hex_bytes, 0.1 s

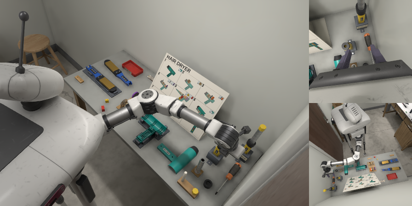R 385 839 482, 40 88 25, 67 -10 -73, 58. Base. Camera 1021, 5 75 66, 100 -7 0

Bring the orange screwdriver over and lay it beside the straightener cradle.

80D84D8B27FC7E17DF787800800800
